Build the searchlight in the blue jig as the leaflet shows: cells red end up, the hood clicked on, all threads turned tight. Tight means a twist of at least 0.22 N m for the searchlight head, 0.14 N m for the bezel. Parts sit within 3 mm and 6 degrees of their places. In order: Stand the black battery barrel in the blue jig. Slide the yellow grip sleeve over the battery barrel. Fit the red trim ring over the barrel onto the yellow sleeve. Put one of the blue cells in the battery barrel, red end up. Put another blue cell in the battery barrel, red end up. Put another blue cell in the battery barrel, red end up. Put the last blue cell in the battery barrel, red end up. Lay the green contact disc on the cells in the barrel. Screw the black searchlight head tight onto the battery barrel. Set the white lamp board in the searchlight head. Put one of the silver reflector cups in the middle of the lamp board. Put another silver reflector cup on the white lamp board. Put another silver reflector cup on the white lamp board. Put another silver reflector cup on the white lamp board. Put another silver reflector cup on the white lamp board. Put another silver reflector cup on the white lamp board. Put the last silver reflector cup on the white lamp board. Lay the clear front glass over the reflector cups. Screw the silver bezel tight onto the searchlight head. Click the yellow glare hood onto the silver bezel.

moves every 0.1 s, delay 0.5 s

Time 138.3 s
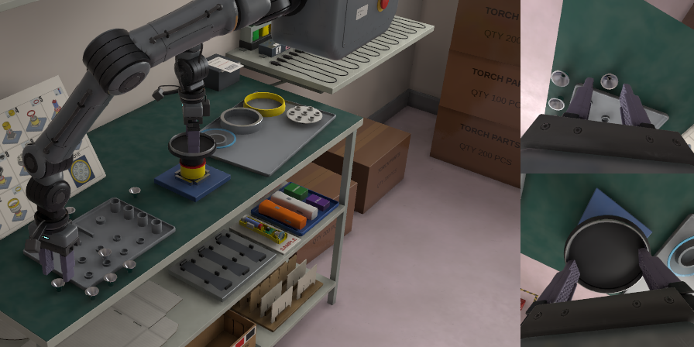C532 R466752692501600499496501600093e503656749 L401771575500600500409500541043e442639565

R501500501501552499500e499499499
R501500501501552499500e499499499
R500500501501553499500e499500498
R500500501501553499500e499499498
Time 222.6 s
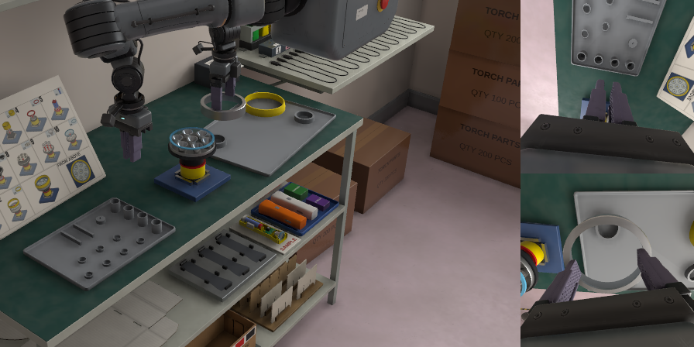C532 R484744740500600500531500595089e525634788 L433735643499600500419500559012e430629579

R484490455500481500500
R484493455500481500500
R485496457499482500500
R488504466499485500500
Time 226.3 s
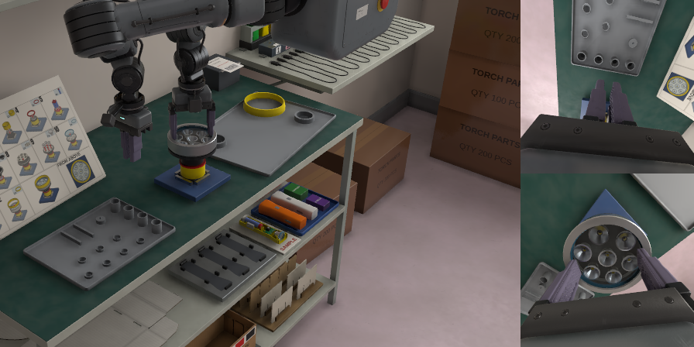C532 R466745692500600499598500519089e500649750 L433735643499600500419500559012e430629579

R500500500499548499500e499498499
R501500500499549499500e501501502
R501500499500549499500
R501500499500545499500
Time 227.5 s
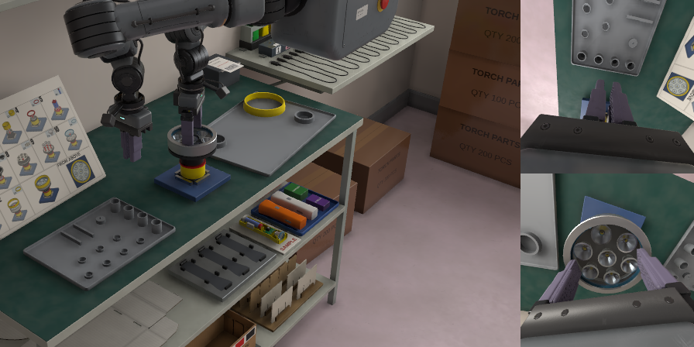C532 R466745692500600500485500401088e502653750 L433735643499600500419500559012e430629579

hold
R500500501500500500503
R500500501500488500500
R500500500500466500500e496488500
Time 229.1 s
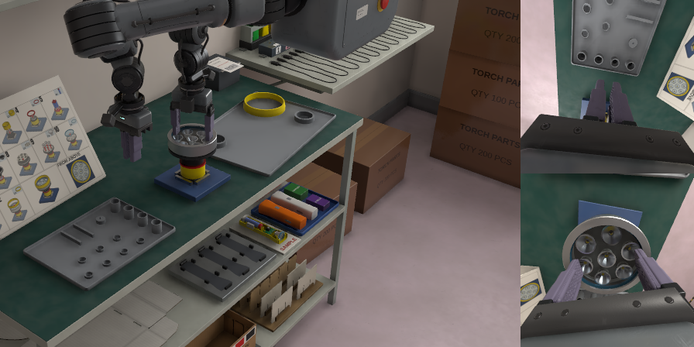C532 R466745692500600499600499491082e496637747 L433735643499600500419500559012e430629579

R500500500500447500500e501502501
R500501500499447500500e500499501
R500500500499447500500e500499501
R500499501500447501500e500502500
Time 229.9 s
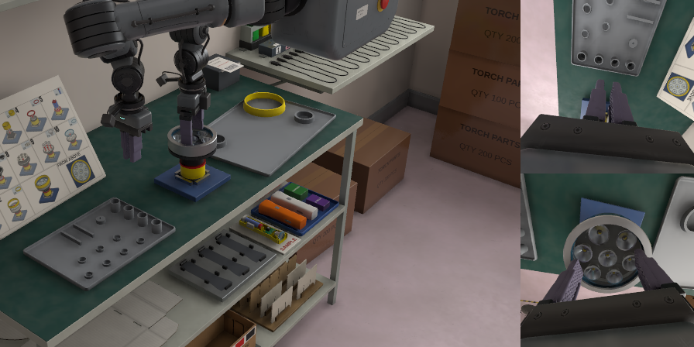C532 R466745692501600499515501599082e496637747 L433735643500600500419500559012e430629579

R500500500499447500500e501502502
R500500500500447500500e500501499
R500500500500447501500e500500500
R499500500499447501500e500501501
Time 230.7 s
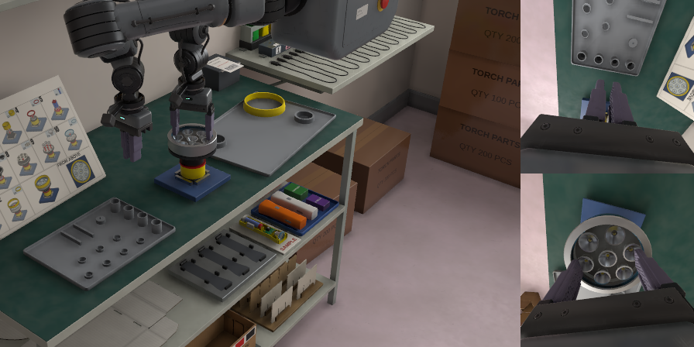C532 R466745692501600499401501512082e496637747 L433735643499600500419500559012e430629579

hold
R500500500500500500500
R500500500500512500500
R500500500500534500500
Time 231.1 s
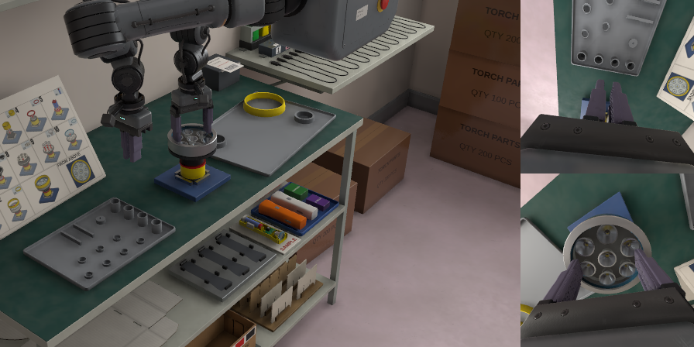C532 R466745692501600500425500434082e495634745 L433735643499600500419500559012e430629579

R500500500500548500500
R500500500500552499500
R500500500500553499500
R500500500500553499500
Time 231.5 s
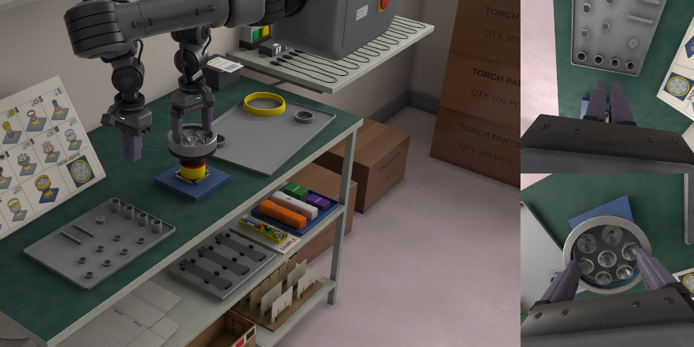C532 R466745692500600499426500433088e495633745 L433735643500600500419500559012e430629579

R500500500500552499500
R500500500500552499500
R501500500500552499500e504510502
R501500500500553499500e502505500
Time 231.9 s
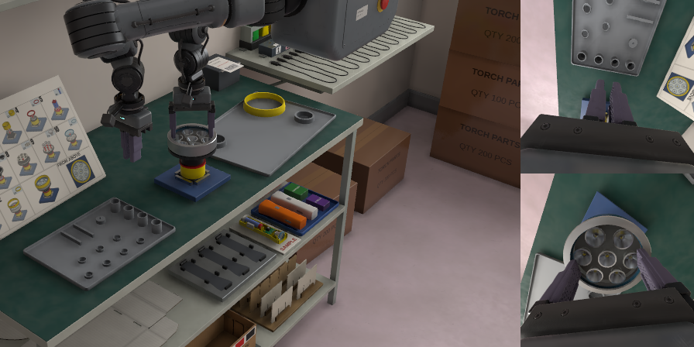C532 R466745692500600499400500498088e497640748 L433735643499600500419500559012e430629579

R501500500500553499500e500501499
R501500500500553499500e501502501
R500500500500553499500e500500500
R500500500500552499500e499499499
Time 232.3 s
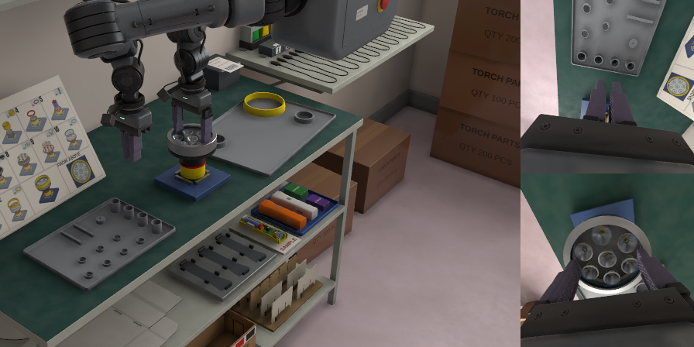C532 R466745692500600499429500570088e500647750 L433735643500600500419500559012e430629579

R500500500500552499500e500500500
R501500500499553499500e500499501
R501500499499553499500e500500500
R500500499500552499500e499499498
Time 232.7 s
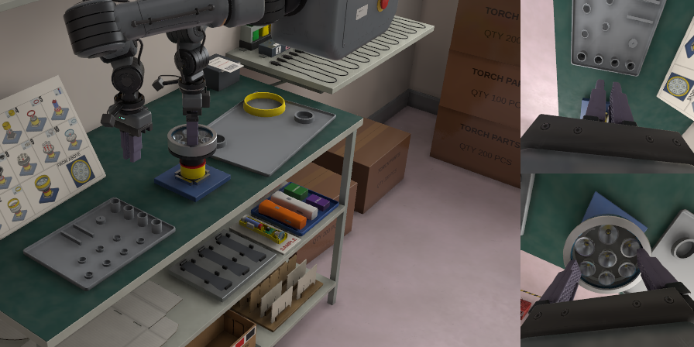C532 R466745692500600500501500600088e500649750 L433735643499600500419500559012e430629579

R500500499500552499500e501502500
R500500500500553499500e501501501
R500500500500553499500e500500500
R501500500500552499500e500500501
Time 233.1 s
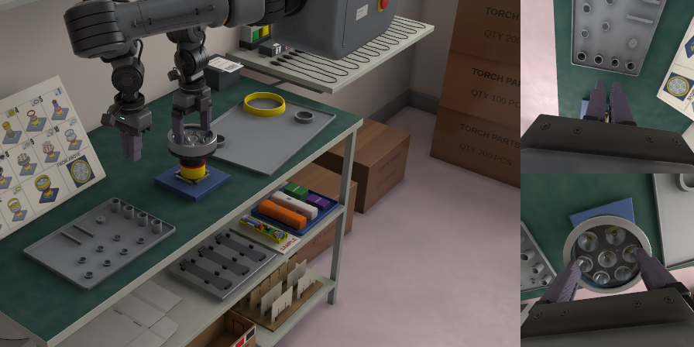C532 R466746692500600499573500568088e500649750 L433735643499600500419500559012e430629579

R501500500500553499500e500498501
R500500500500553499500e500500500
R500500499500552499500e499499498
R500500499500552499500e501502500
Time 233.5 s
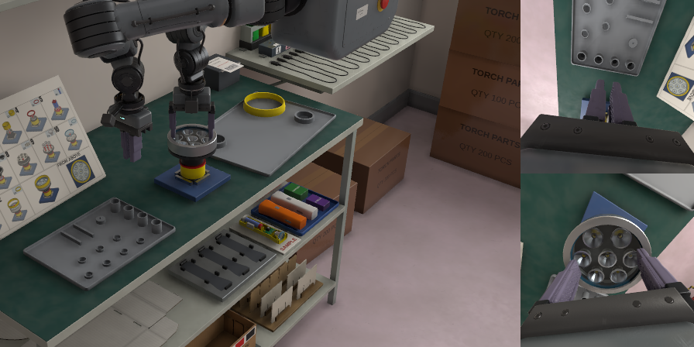C532 R466746692500600500600500495088e500649750 L433735643499600500419500559012e430629579

R500500500500553499500e501501501
R500500500499553499500
R500500500499540499500e503507502
R500500499500519499500
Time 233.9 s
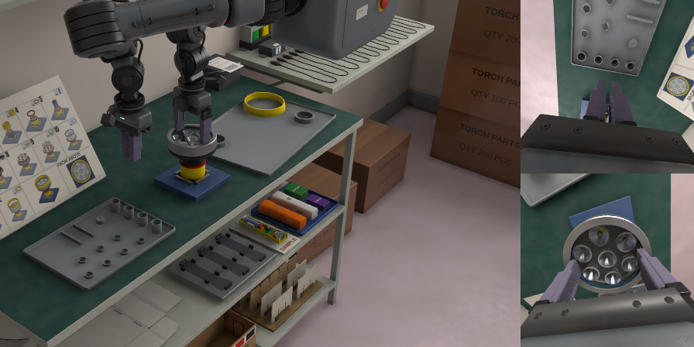C532 R466746692500600500566500425088e500649750 L433735643499600500419500559012e430629579

R501500499500505500500
hold
hold
R500499500499499499490
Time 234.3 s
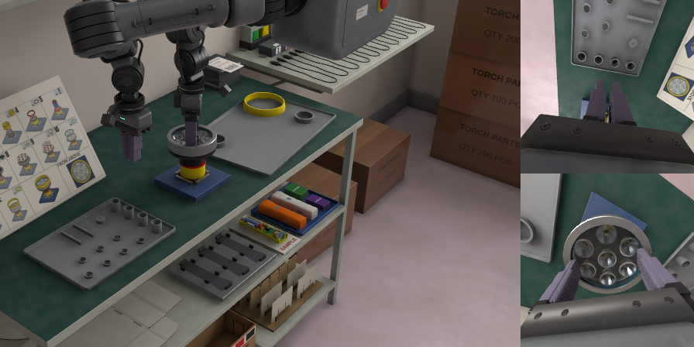C532 R466746692500600499494499400088e501650750 L433735643500600500419500559012e430629579

R500499500499499499490
R500499499499500499490
hold
R500500500500500500504
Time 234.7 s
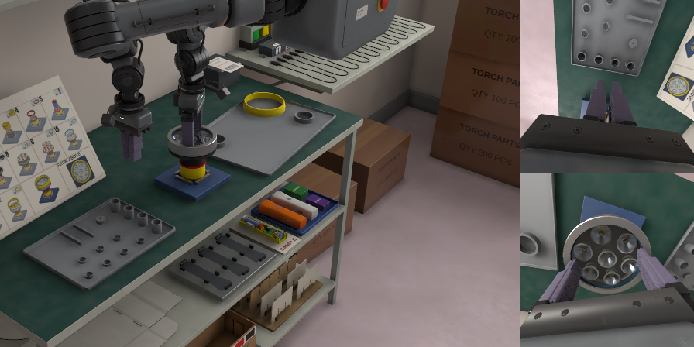C532 R466746692500600500484500401088e501651750 L433735643500600500419500559012e430629579

hold
R500500500500496500500
R500500500500478500500
R500500500500458501500
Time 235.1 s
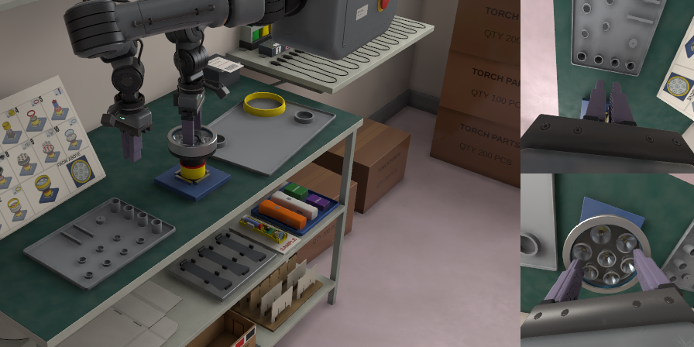C532 R466745692501600499485499401078e501651750 L433735643500600500419500559012e430629579

R500500500500449501500
R500500501500448500500e493481496
R500500501500447500500
R500500500500447500500
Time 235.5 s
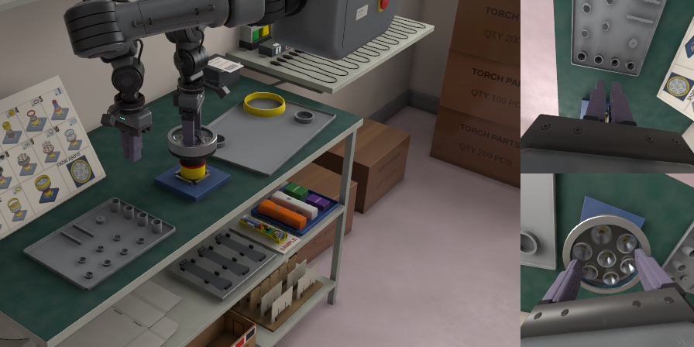C532 R466746692501600499492499400082e501651750 L433735643500600500419500559012e430629579

R500500500499447500500
R500500500499447500500e497489497
R500499500500448501500e498492498
R500500500500448501500e499497499
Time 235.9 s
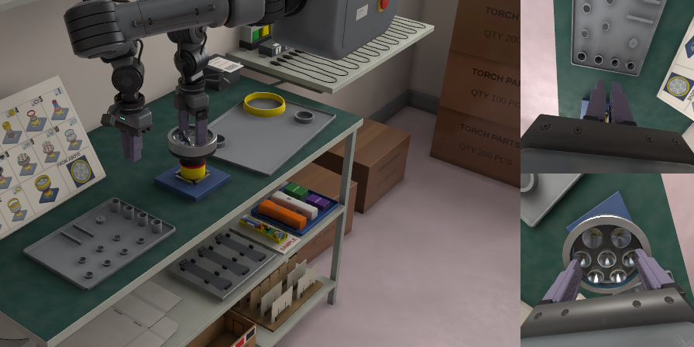C532 R466746692500600500563499422082e499645749 L433735643500600500419500559012e430629579

R500500500500447500500e501503501
R500500500500447500500e500502499
R500500500500448500500e500498500
R500500500499447501500e500499501
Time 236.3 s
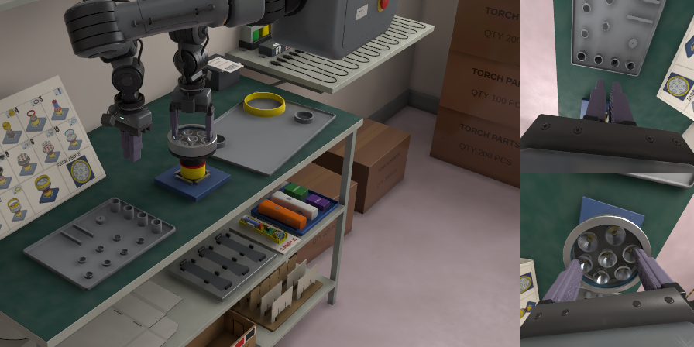C532 R466746692501600499600499491082e497638747 L433735643499600500419500559012e430629579

R500500500499447501500e500500501
R500500501500447500500e500499500
R500500500500447500500e500502499
R500500500500448501500e500501500
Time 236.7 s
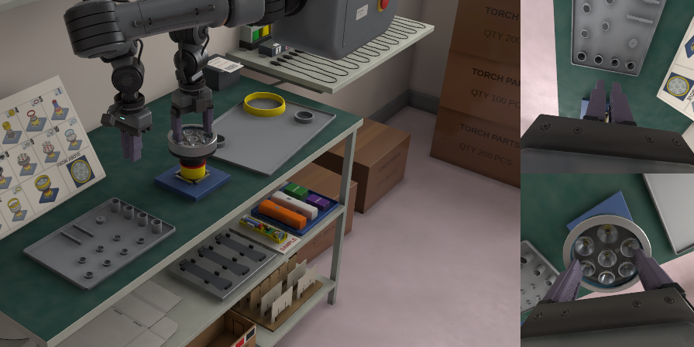C532 R466746692501600500576500565082e496638747 L433735643499600500419500559012e430629579

R500500500500448501500e500500500
R500500500500447500500e500499500
R500500500499447500500e499498499
R500500500499447500500e500501500
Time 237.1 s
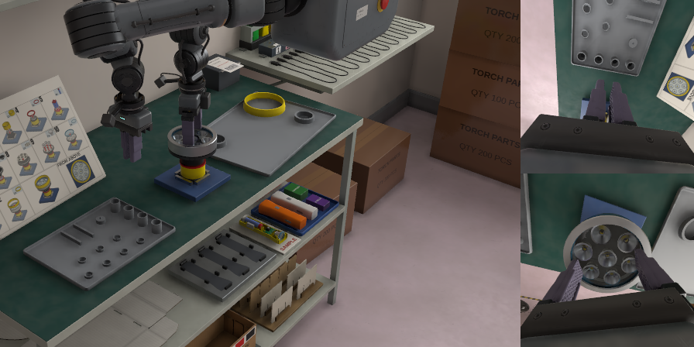C532 R466746692501600499505501600082e496638747 L433735643500600500419500559012e430629579

R500500501500447500500e501502501
R500500500500447500500e500499500
R500500500499448501500e500500501
R500500500499447501500
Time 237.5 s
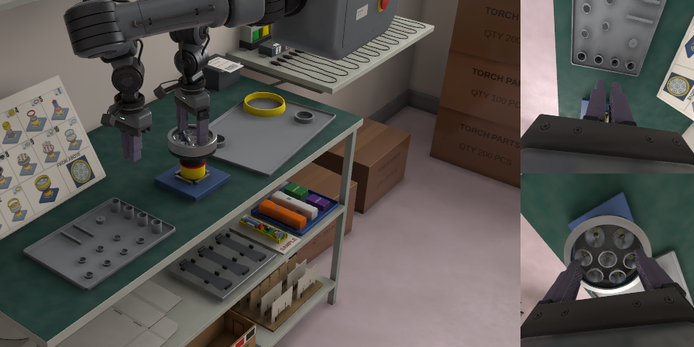C532 R466746692500600499425501566082e496637747 L433735643499600500419500559012e430629579

R500500500500447500500
R499500499500451500508e495484490
R500500499500470500500
R501500501500489500500
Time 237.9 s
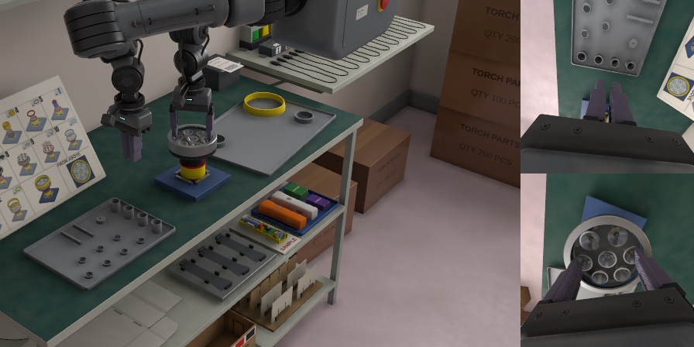C532 R466746692501600499400501502082e496638747 L433735643500600500419500559012e430629579

hold
hold
hold
R500500500500504500500
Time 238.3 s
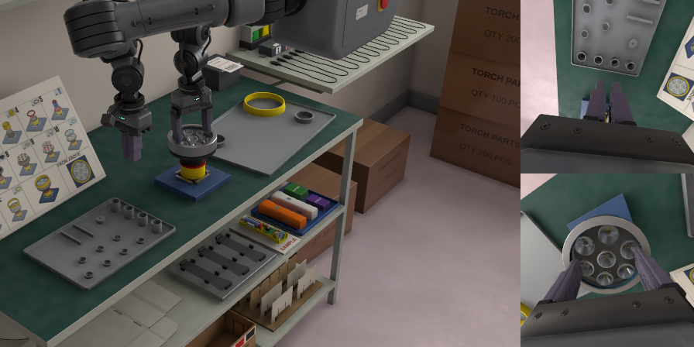C532 R466746692501600499426500433082e495632744 L433735643500600500419500559012e430629579

R500500500500523500500
R500500500500543500500
R500500500500551500500
R500500500500552500500
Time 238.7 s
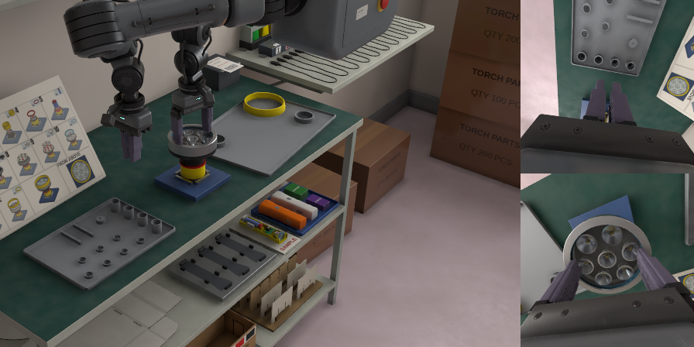C532 R466746692501600499428500431088e494632744 L433735643499600500419500559012e430629579

R500500500500553499500
R500500500500553499500
R500500500500553499500
R500500500500552499500
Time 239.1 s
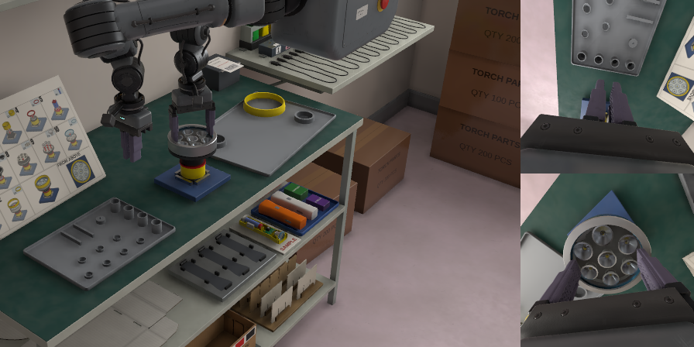C532 R466746692500600499405500468088e495635746 L433735643500600500419500559012e430629579

R500500500500552499500
R501500500500553499500e503507502
R501500500500553499500e499499499
R501500500500552499500e500500500
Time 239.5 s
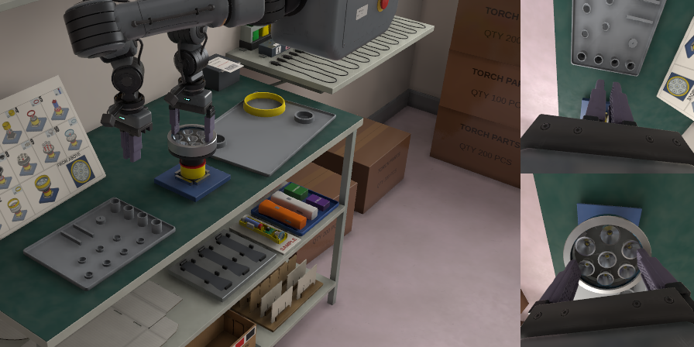C532 R466746692500600499411500546088e498643749 L433735643499600500419500559012e430629579

R501500500500552499500e499498499
R500500500500553499500e500499500
R500500500500553499500e500500500
R500500500500553499500e501502501
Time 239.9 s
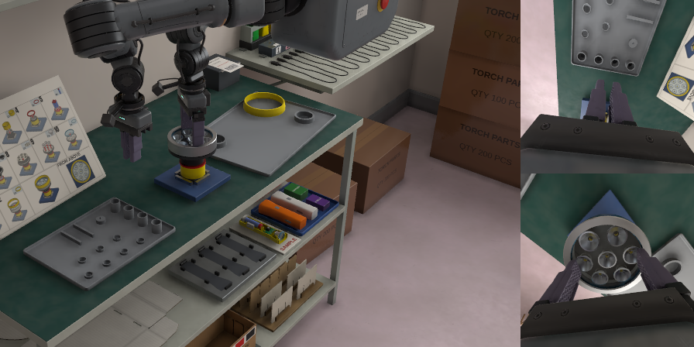C532 R466746692500600499472501596088e500649750 L433735643499600500419500559012e430629579

R500500499500552499500e500501499
R501500499500552499500e500499500
R501500500500553499500e500500500
R500500500500553499500e500499500
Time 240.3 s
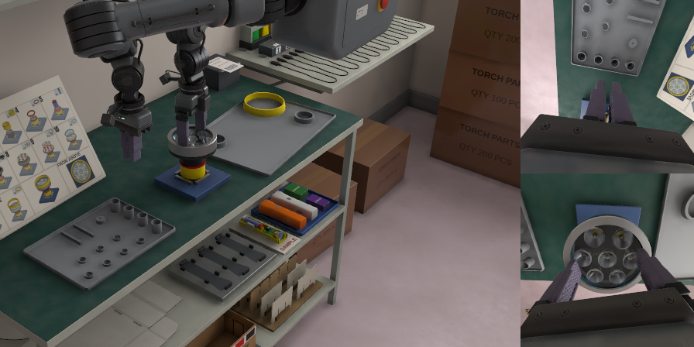C532 R466746692500600500558500582088e500649750 L433735643499600500419500559012e430629579

R500499500500552499500e500500500
R500499499500552499500e500499500
R500500499500553499500e501501501
R500500499500553499500e500501499
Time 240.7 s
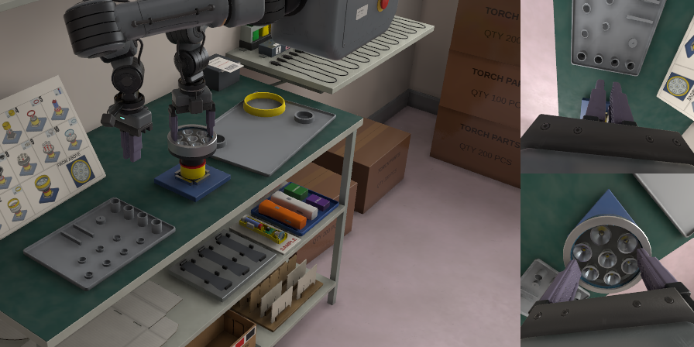C532 R466746692500600500597500525088e500649750 L433735643499600500419500559012e430629579

R500499500500553499500e500499501
R500500500499552499500e501501502
R500500500499552499500
R501500499500549499500
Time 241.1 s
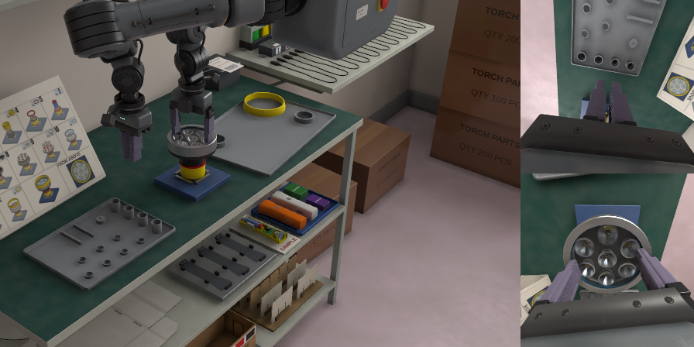C532 R466746692500600500580500440088e500649750 L433735643499600500419500559012e430629579

R501500499500531500500
hold
R500499500499501499500
hold
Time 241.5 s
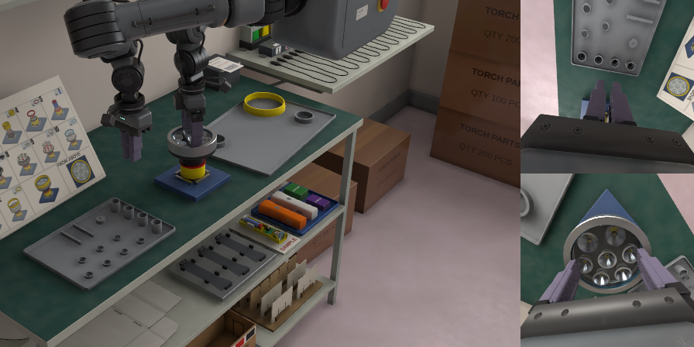C532 R466746692500600499522499402088e501650750 L433735643500600500419500559012e430629579

hold
R500499499499500500490
R500499499499500500490
R500499499499500500490
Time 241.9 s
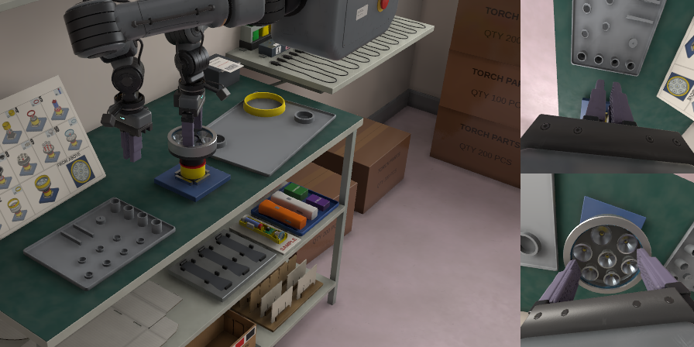C532 R466746692500600500485500401088e502654750 L433735643499600500419500559012e430629579

hold
R500500500500500500497
R500500501500500500504
R500500500500496500500e498495500
R500500500500478500500
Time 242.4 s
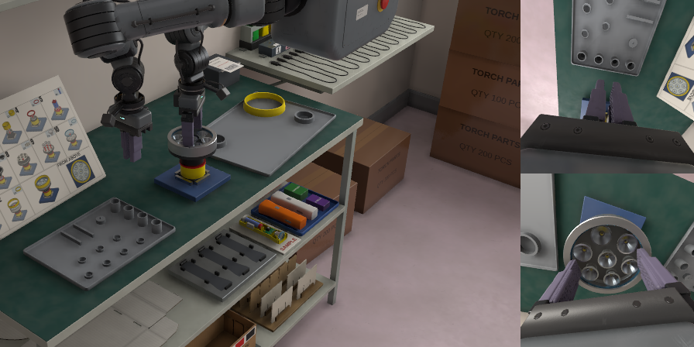C532 R466746692500600500485500401088e502654750 L433735643500600500419500559012e430629579

R500500500500458500500
R500500500500449500500
R500500500500448500500e493481497
R500500500499448500500
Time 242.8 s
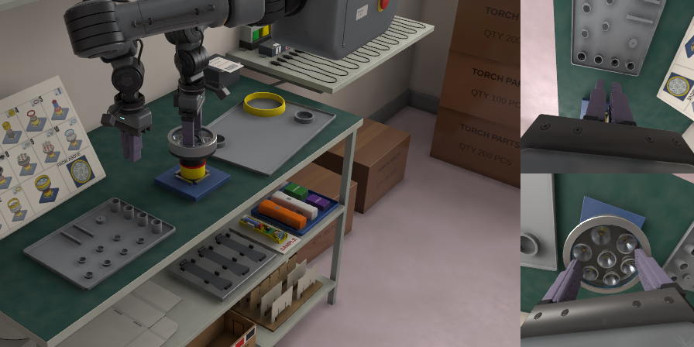C532 R466746692500600499485499401082e502654751 L433735643499600500419500559012e430629579

R500500501499447500500
R500500500500447500500
R500500500500448501500e494480494
R500500500500448501500e497489497
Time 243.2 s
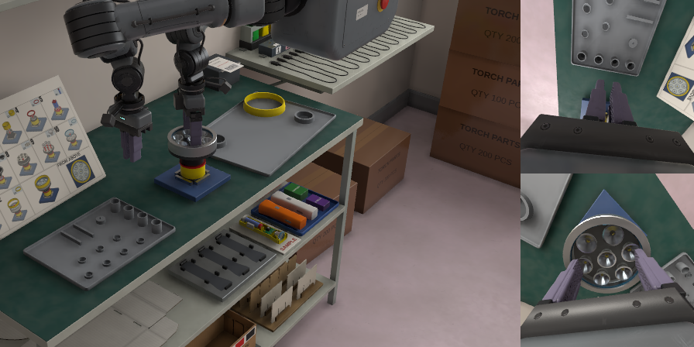C532 R466746692500600500537499407082e500649750 L433735643500600500419500559012e430629579

R500500501500448500500e499495499
R500500500500448500500e500499500
R499499500500448500500e501502501
R500500500500448500500e501501501
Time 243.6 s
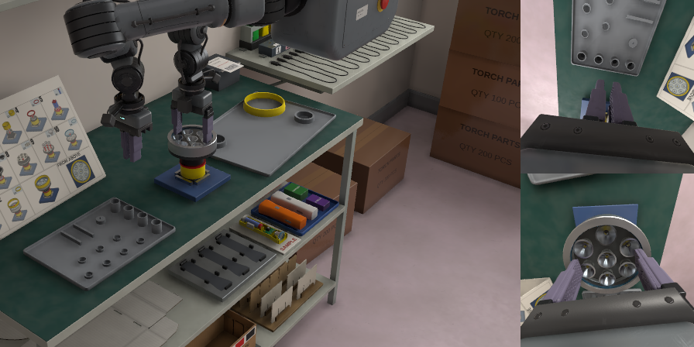C532 R466746692501600499592499462082e497641748 L433735643500600500419500559012e430629579

R500500500499447500500e500498501
R500500500499447500500e501501502
R500500500500448501500e500499500
R500500500500448501500e500499500
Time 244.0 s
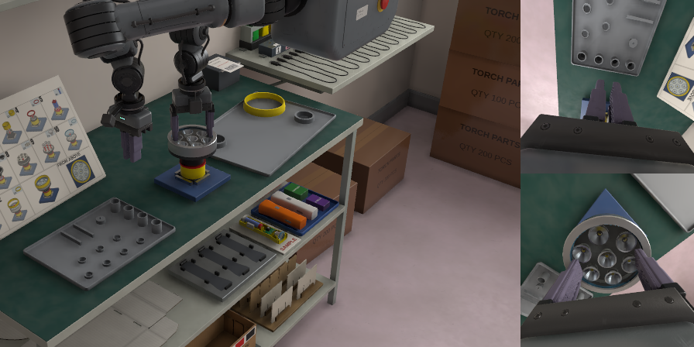C532 R466746692500600499592500539082e496638747 L433735643500600500419500559012e430629579

R500500500500447500500e500500500
R500500501500448500500e500500500
R500500500499448500500e501500502
R500500500499447500500e501500502
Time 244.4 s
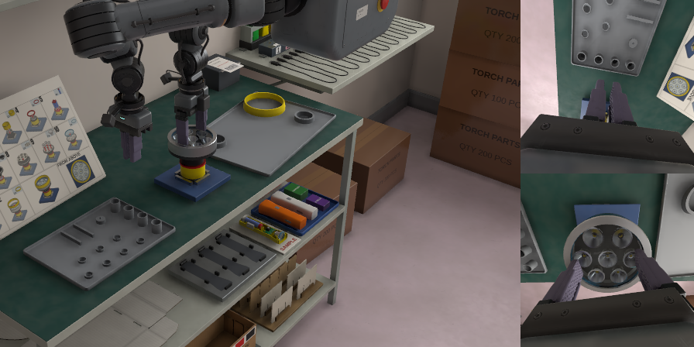C532 R466746692501600499536500593082e496639747 L433735643500600500419500559012e430629579

R500500500500447501500e499498499
R500500500500447501500e500500500
R500500500500451500508e500502499
R500500500500470500500
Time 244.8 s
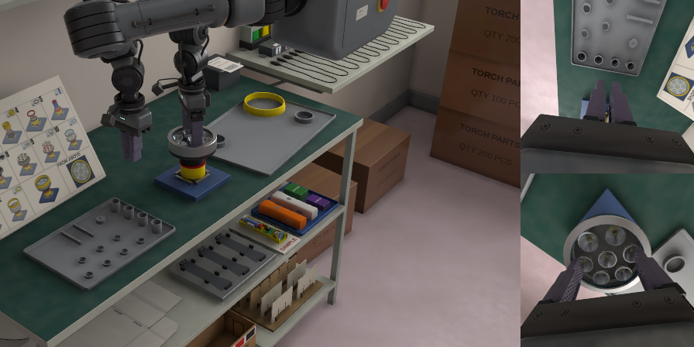C532 R466746692501600500459501591082e496638747 L433735643500600500419500559012e430629579

hold
hold
R500500500500500500500
hold
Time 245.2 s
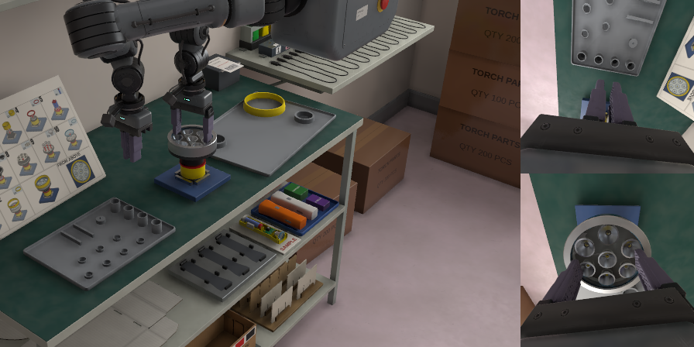C532 R466746692500600500403500525082e496638747 L433735643500600500419500559012e430629579

R500500500500504500500
R500500500500522500500
R500500500500542499500
R500500500500550499500
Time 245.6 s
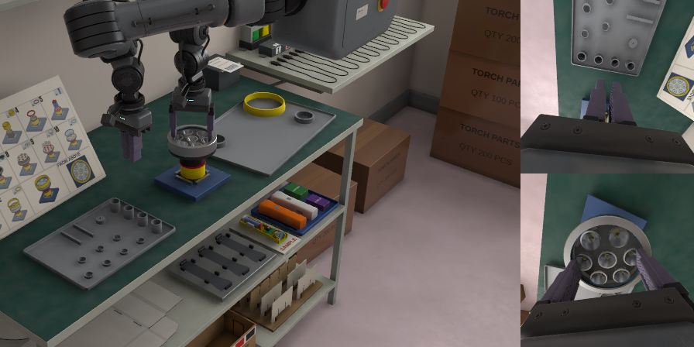C532 R466746692500600500400500507088e496638747 L433735643499600500419500559012e430629579

R500500500500551500500
R501500500500552500500
R500500500500552499500
R500501500500552499500e504508503
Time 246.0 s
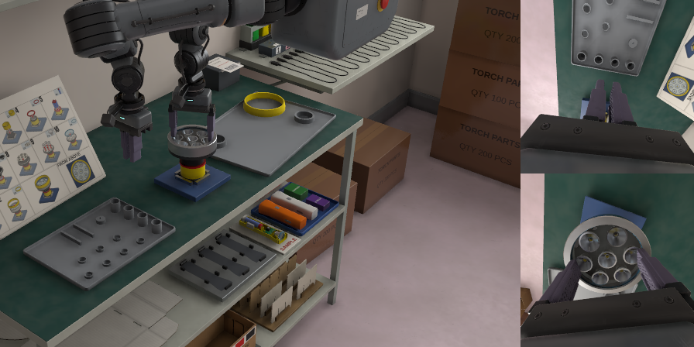C532 R466746692500600500402500521088e497639747 L433735643499600500419500559012e430629579

R501501500500552500500e501502501
R500501500500552500500e499499499
R500501500500552499500e501502500
R501501500500552499500e501502501
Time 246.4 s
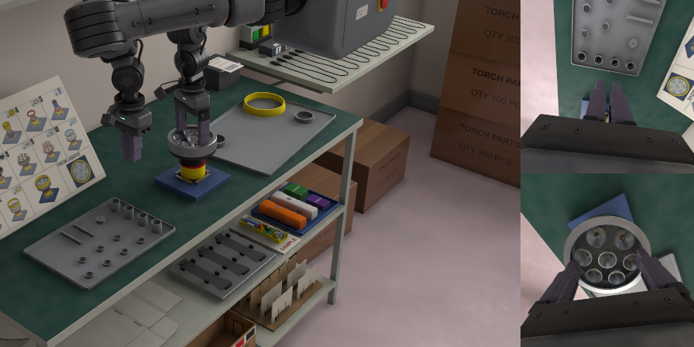C532 R466746692500600500454500589088e500649750 L433735643499600500419500559012e430629579

R501501500500552500500e499498500
R501501500500552499500e499499499
R500501500500552499500e499500498
R501501499500552499500
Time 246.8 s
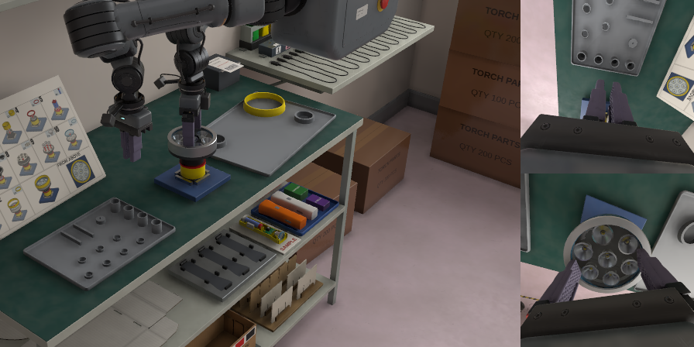C532 R466746692500600500521500598088e500649750 L433735643499600500419500559012e430629579

R501501500501552499500e501502500
R500501500500551499500e499498499
R500501500500551499500e499498499
R500501499500552499500e499499498
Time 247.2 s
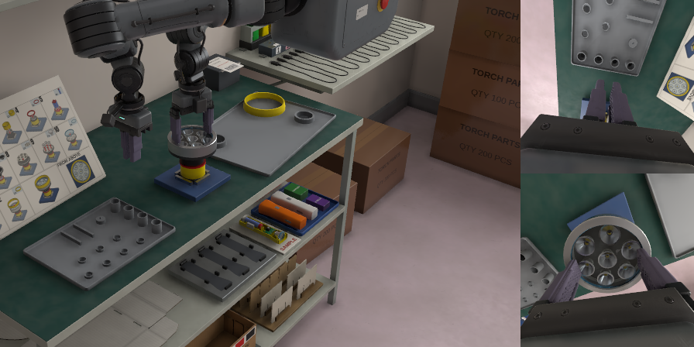C532 R466746692500600499585500553088e500649750 L433735643499600500419500559012e430629579

R500501499500549499500e499500498
R500501499500530499500
R500501500500511499500
hold
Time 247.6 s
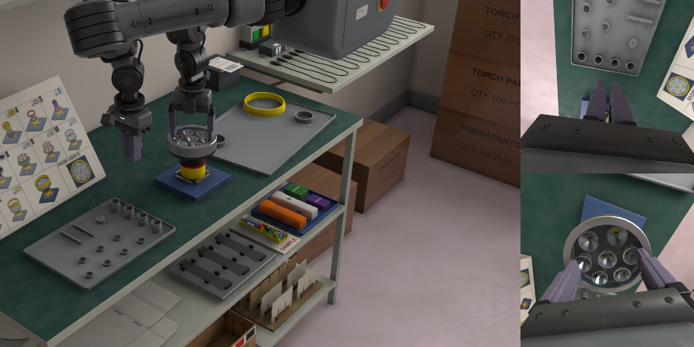C532 R466746692500600499597500478088e501650750 L433735643499600500419500559012e430629579

hold
R501501500499502499490
R501501500499502499490
R500501500499502500490
